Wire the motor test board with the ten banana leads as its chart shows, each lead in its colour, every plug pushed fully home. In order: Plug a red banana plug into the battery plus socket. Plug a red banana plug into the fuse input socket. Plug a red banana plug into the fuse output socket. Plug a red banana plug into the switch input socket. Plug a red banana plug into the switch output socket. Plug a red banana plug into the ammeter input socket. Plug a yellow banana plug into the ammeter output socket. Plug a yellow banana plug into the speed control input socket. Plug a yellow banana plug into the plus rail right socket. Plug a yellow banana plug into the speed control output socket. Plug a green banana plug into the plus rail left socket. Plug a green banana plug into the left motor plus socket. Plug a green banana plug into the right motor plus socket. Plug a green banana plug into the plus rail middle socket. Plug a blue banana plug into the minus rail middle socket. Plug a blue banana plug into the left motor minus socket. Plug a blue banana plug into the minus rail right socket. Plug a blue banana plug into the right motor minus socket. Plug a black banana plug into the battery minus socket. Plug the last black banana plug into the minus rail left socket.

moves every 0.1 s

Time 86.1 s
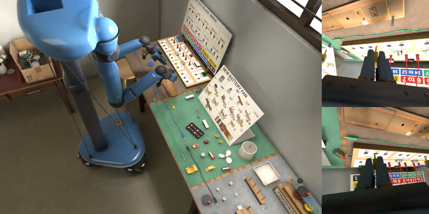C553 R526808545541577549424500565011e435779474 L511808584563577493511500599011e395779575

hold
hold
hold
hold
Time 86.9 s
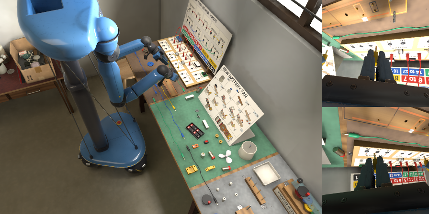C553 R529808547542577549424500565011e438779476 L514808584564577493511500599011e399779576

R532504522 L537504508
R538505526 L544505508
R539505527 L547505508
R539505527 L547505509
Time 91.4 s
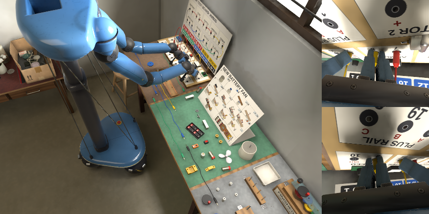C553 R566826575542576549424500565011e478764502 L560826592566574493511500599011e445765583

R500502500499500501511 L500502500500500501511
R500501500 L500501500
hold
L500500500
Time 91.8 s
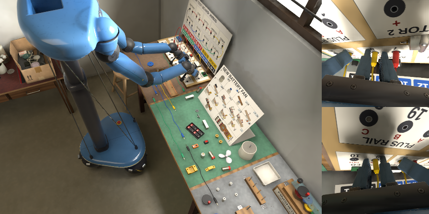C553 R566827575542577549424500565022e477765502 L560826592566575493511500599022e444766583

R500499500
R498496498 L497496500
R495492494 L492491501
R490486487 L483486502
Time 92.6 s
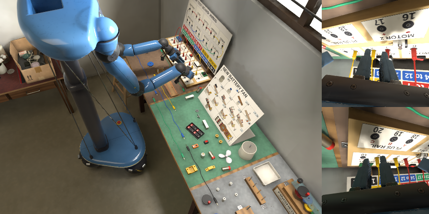C553 R556818562541577549424500565022e463773491 L543818594566575493511500599022e426774581

R466496459500500500504 L447496506500500500504
R468497458498499500500 L449497506501500502500
R471497459495498501500 L453497506502502504500
R480496461490496502500 L462497507506504509500
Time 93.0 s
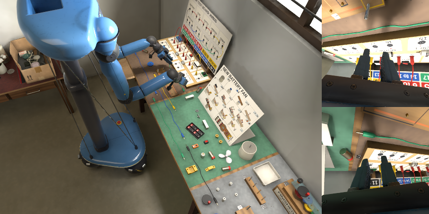C553 R542816544541578547423502564026e447778480 L521816596564577493512498599026e407778578

R490496463484493503500 L472496509510507514500
R499497465478491504500 L481496510513509518500
R505496465475490504500 L487496511515510521500
R506495465474489504500 L488495511516511522500
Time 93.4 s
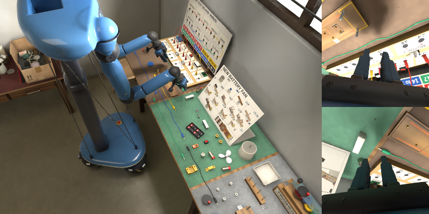C553 R540814529532591526415515551026e450778481 L511814601542591502526485595026e411778579

R505494465474489505500 L488494511516511522500
R504494467474490505500 L488494510516510521500
R504494470476491504500 L489494508515510519500
R503496477482493503500 L491495506511508515500
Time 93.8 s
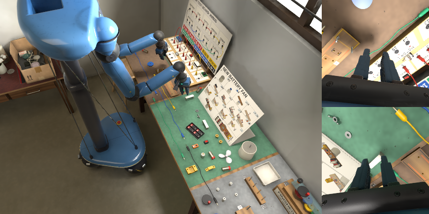C553 R542812514524597495408524530026e457776484 L506812605515597520547475585026e421776579

R502497485488495502500 L495496505507504510500
R501498492 L498498502504502506500
hold
R500500500499500500500 L499500500500500500500
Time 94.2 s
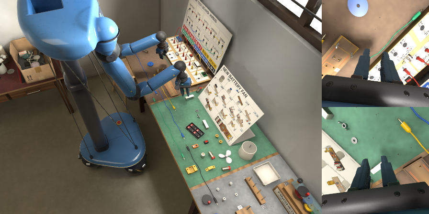C553 R542811510523596486406525523026e459775485 L505811606507596526553474581026e424775579

hold
hold
B499500500
B492496500
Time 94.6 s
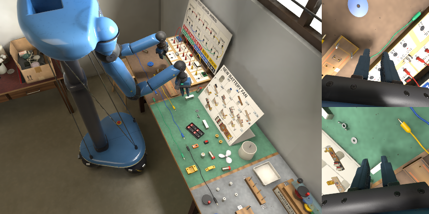C553 R542811510523596486406525523026e459775485 L504811606507596526553474581026e424775579

L500500500 B481489501
B470483501
B464480501
B463480501
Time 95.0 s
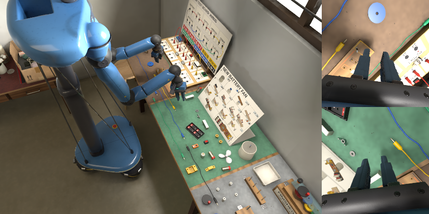C553 R532811499523596486406525522026e451775475 L494811594507596526553474581026e415775569

B469482501
B479488501
R504502504
hold
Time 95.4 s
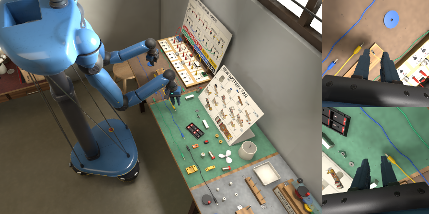C553 R526811491523596486406526522026e444775467 L488810587507596527553474581026e408775560

hold
hold
hold
hold
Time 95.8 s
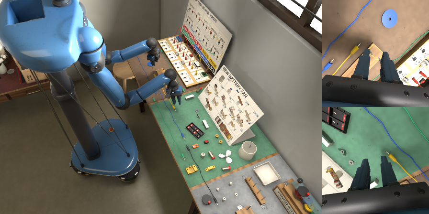C553 R527811493523596486406526522026e444775467 L489811588507596526553474581026e409775561

hold
hold
hold
hold
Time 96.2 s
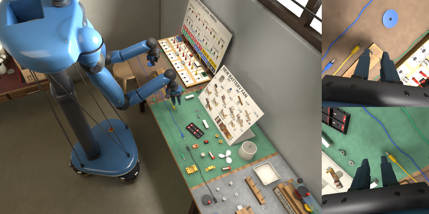C553 R527811493523596486406525522026e444775467 L489811588507596526553474581026e408775561

R500500501 L499501498502502503500
R500500501 L499503496504504507500
R502500503 L499507493508508512500
R504501505500499500500 L500511492510511516500
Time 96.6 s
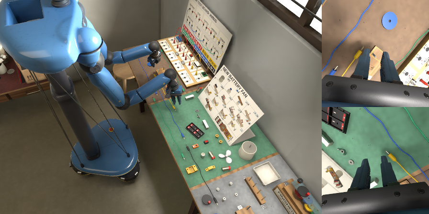C553 R528811494523596486406526522026e445775468 L488814586496594534563475574026e412774560

R505501507 L500513491512512519500
R505501507 L500513490513512520500
R504501506500499499500 L500513489513513520500
R503501505 L499512490512513520500
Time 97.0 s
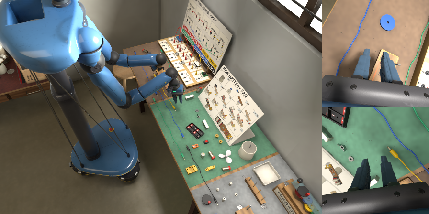C553 R530812497524596486406526521026e446774469 L489820582478581554582485556026e420770555

R502501504 L499512490512512519500
R501500503 L500512490511511517500
L500509492508509513500
L500506495505506509500
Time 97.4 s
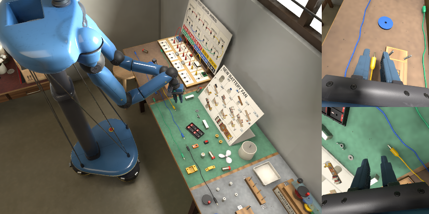C553 R530812497524596486406526520026e447774470 L489824579470567568591497542026e429765550

hold
hold
L499500500500500500500
hold
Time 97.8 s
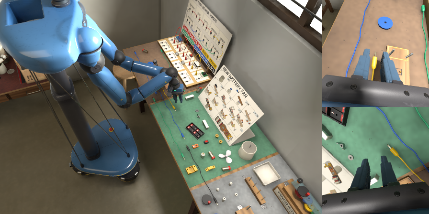C553 R530812498524596486406526521026e447774470 L488825578469564570592500540026e431764549

hold
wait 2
L501504501500502500492
L503507502500503500500
L502509501
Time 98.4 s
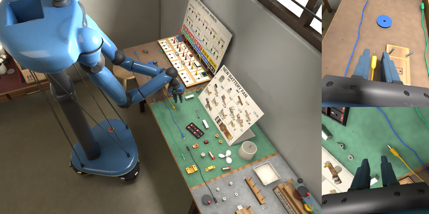C553 R530812497524596486406526521026e447774470 L489826578471564571592500538026e431764549

L500509500500501500500
L500509500
L500508500
L500508500
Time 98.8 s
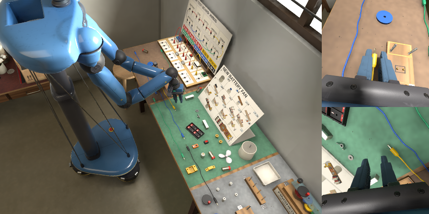C553 R530812497524596486406526521026e447774470 L489830578471564571593500537018e433763548

L500508500
L500505500
hold
hold
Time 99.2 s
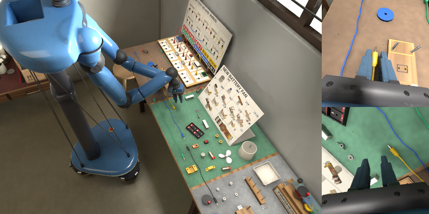C553 R530812497524596486406526521026e447774470 L489832578471564571593500537018e434762548

L500500500499500500483
hold
hold
hold
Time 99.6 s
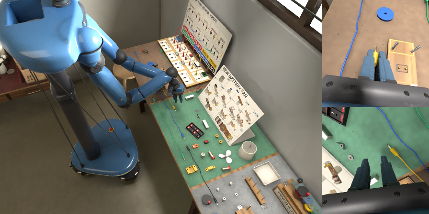C553 R530812497524596486406526521026e447774470 L489832578471564571593500537011e434762548

hold
hold
L500498499
L500496499
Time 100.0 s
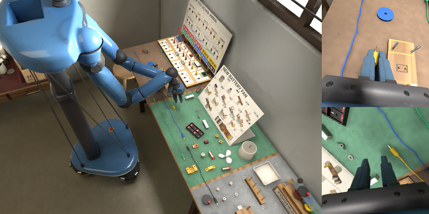C553 R530812497524596486406526521026e447774470 L489832578471564571593500537011e434762548

L501493498497500498500
R500500500499500500500 L501491497493500497500
R499501500497498501500 L501492496486500495500
R497503501493496501500 L502494495480500492500
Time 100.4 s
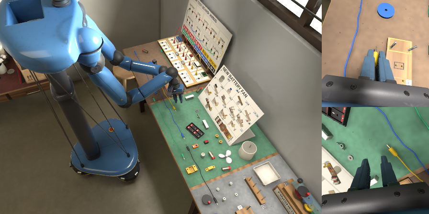C553 R530813497523596483405526518026e447774470 L490829577476577560593500537011e428766551

R495506502487492503500 L502495495475500490500
R493510502481489504500 L502496495473500489500
R492512503477486505500 L502497494472500489500
R491513503475485505500 L503497493471500489500
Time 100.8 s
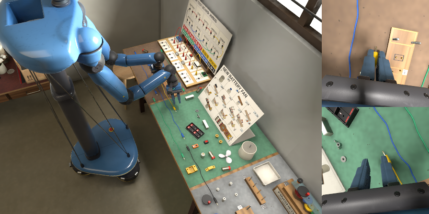C553 R527818498523589460403521493026e449773475 L491827574491597523593500537011e418771557

R491513503474484505500 L503497493471500488500
R491513503474485506500 L503497493471500488500
R491512504476486505500 L502497493472500489500
R492510504480488504500 L503496493475500490500
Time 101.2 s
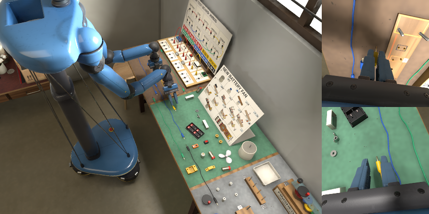C553 R524823500527572437405508468026e450770483 L492826571506599485593500537011e411774563

R495507502487492503500 L502497495481500492500
R498503501493496502500 L501498497487500495500
R499501500497498501500
L500500499498499500500
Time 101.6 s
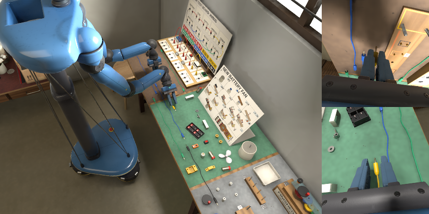C553 R522825500530564429408499460026e450769486 L493825570514593465593500537011e409774565

hold
L500500500500500500500
R500501500500500500492
R501504500
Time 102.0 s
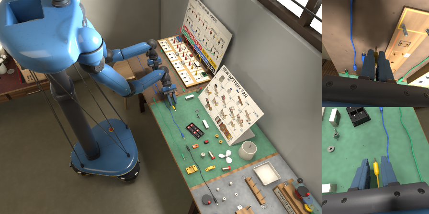C553 R522825500531564429408499460026e450769486 L493825570514593465593500537011e409774566

R502507500
R502509500501499500500
R502510500
R501510500
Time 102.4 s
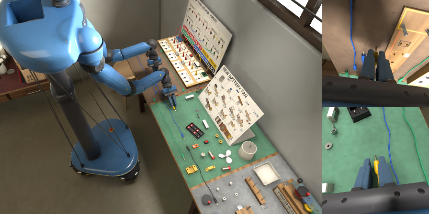C553 R523829500531564430409500459018e451769486 L493825570514593465593500537011e409774566

R500509500 L500499500
R499509500
R500507500
R500504500
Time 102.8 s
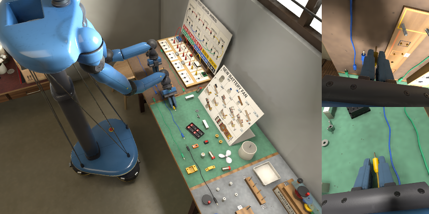C553 R523833500531564430409500459018e452768488 L493825570514593465593500537011e409774566

R500501500
hold
R500501500500500500483
hold
hold
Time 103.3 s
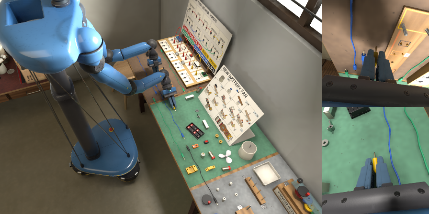C553 R523833501531564430409500459011e452768488 L493825570514593465593500537011e409774566

hold
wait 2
R500499500
R500496501
R500491502502501499500 L500499500
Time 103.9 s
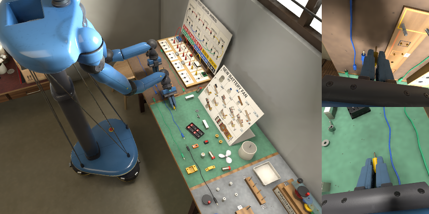C553 R523832501531565430409500459011e452768488 L493825570514593465593500537011e409774566

R498488504505503499500 L500497499
R497486506510506498500 L499494499
R497486509516510497500 L499491500
R497485511521512496500 L499489500
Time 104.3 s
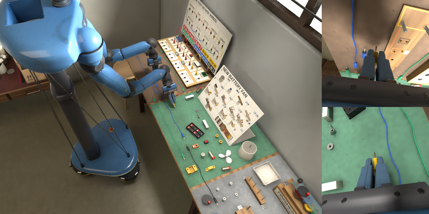C553 R522825504527576441405511471011e450770484 L493822570514593465593500537011e409774566

R496485511523513496500 L500487500
R496486510523514496500 L500487499500498500500
R496487509523515496500 L501488497499495499500
R495487507524514496500 L501490493498489497500
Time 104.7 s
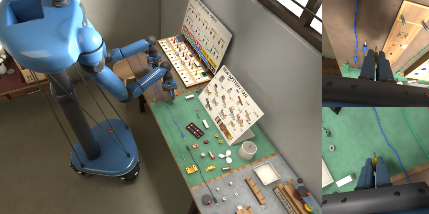C553 R520819509522591466403523498011e447772478 L493817569517592465591499543011e408774565

R494488505523513495500 L501491490498483496500
R493489502523513495500 L500492486497478495500
R493490500523513496500 L501492484496474494500
R493490500522513496500 L501493483496472493500
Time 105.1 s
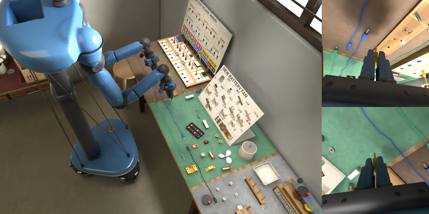C553 R518815510524597491406526523011e440776469 L493814564533589469574496568011e398777561

R493490500522513496500 L502493484497472493500
R492491500522513496500 L502493484497473494500
R492492500522513496500 L501493484496473494500
R492492500523513495500 L501494484496473493500
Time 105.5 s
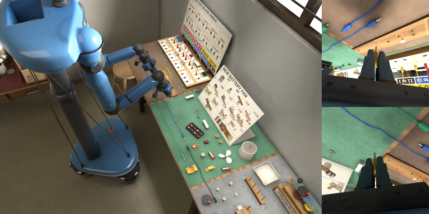C553 R514811510533592521416518552011e429778461 L494810556553583485534495594011e386779557

R492492500523513495500 L501494483496473493500
R492493499521513496500 L501493483496474494500
R492494499519511496500 L501494485496476494500
R494496500515508497500 L501496489497481496500
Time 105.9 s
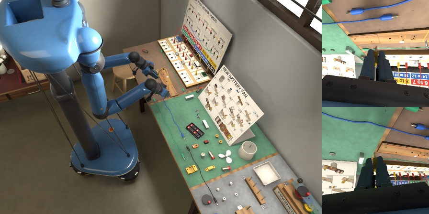C553 R511808510543581539427505568011e415778454 L495808549563578501500498600011e380779557

R496497500510506498500 L501497493498488497500
R499498500505503499500 L501498497499494499500
hold
R500501500
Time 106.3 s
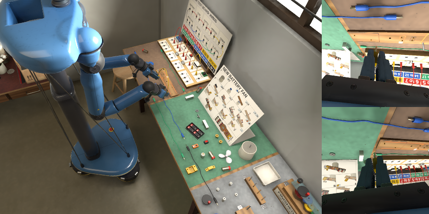C553 R510807510546577545431500572011e411778452 L495807547564577507489500599011e380779557

hold
hold
hold
L500500500 B502502500
B508507500
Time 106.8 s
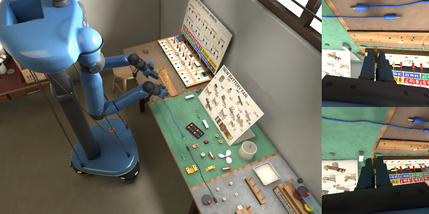C553 R510807510546576545431500572011e411778452 L495807548564577507489500599011e380779558

B516514500
B524520500
B530525500
B534529500
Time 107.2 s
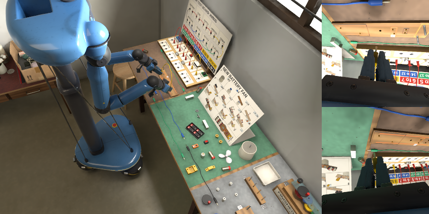C553 R517807523546577545431500572011e417778463 L502807561564577507489500599011e386779569

B535530500
B533527500
B528523500
B521518500
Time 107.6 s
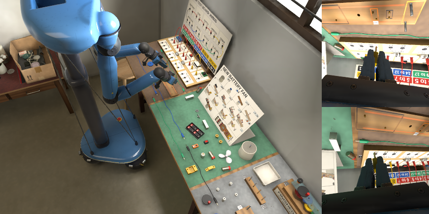C553 R525807538546577544431500572011e426778480 L510808576564577507489500599011e395779585

B513512500
hold
hold
hold
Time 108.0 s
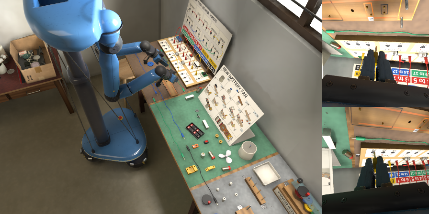C553 R527807542546577544431500572011e428778484 L512807580564577507489500599011e397779589

hold
hold
hold
hold
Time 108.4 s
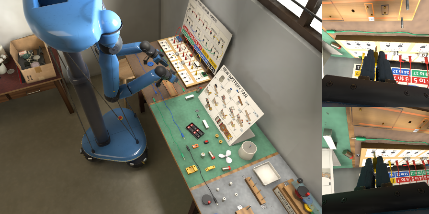C553 R527807542546577544431500572011e428778484 L512808580564577507489500599011e397779589

hold
hold
R506500502 L502500497
R514501507 L506502494
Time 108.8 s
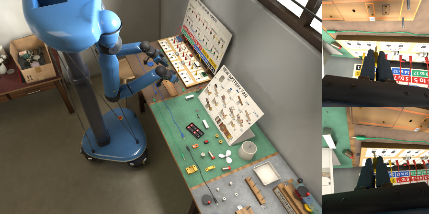C553 R529807542547576545431500572011e429778484 L512807578564577507489500599011e398779589

R525503513 L511505490
R535505518 L514506487
R540505520 L516507485
R541504520 L517507484
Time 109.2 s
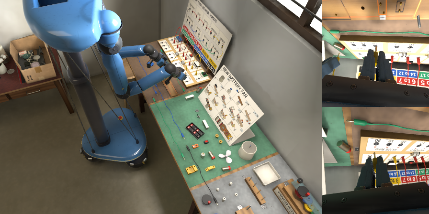C553 R544810550546577544431500572011e443779490 L519811573564577507489500599011e404779588

R541504520 L516507483
R541504520 L516506483
R538505520 L515506485
R535506518 L513506486500500500500
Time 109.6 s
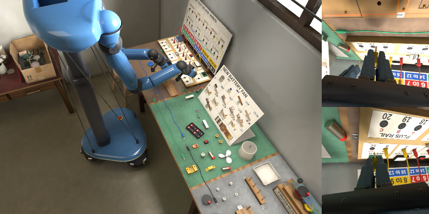C553 R562812559546577544431500572011e460775499 L526814566564577507489500599011e411778585

R527509515 L510504489
R518511511 L506502493
R510513508 L502501497
R506513506
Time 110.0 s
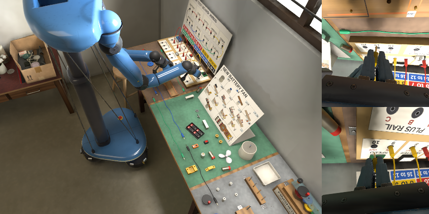C553 R569817563546577544431500572011e469772503 L528815563564577507489500599011e415777584

R503510504
R502507502
hold
hold
